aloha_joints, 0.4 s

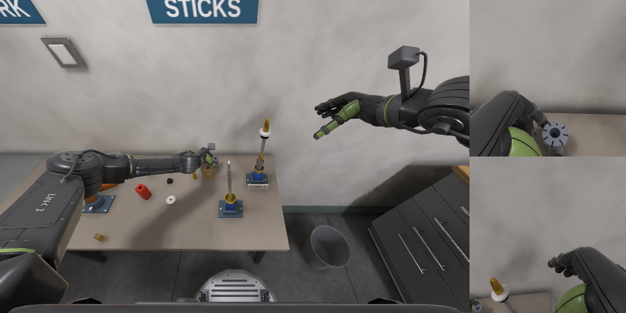R joints 92 80 -75 129 -108 56 -88, 461 -222 403, 23 63 -74, 94 -34 0, 96, tips 15 -12 123, 21 106 124, 4 106 125, -13 107 122, -28 104 102. L joints 72 27 -112 73 19 -31 132, 620 98 45, 19 -50 -85, -93 -36 0, 19, tips 15 -23 124, 15 -70 125, 6 -43 75, -10 -40 67, -22 -39 60. Torso joints 468. Base. Head 0 49. Camera 102 -1 674, 66 0 -75, 0 -100 0
[1.253, 0.478, -1.960, 1.283, 0.337, -0.541, 2.308, 0.20, 0.015, -0.023, 0.124, 0.015, -0.070, 0.125, 0.006, -0.043, 0.075, -0.010, -0.040, 0.067, -0.022, -0.039, 0.060, 1.600, 1.389, -1.317, 2.257, -1.882, 0.973, -1.543, 1.00, 0.015, -0.012, 0.123, 0.021, 0.106, 0.124, 0.004, 0.106, 0.125, -0.013, 0.107, 0.122, -0.028, 0.104, 0.102, 0.468, 0.000, 0.000, 0.000, 0.000, 0.851]

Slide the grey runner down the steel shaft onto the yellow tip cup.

[1.255, 0.456, -1.968, 1.262, 0.340, -0.541, 2.317, 0.14, 0.015, -0.027, 0.124, 0.015, -0.065, 0.125, 0.006, -0.043, 0.074, -0.010, -0.040, 0.066, -0.021, -0.039, 0.059, 1.602, 1.389, -1.316, 2.257, -1.880, 0.975, -1.543, 1.00, 0.015, -0.012, 0.123, 0.021, 0.106, 0.124, 0.004, 0.106, 0.125, -0.013, 0.107, 0.122, -0.028, 0.104, 0.102, 0.468, 0.000, 0.000, 0.000, 0.002, 0.850]
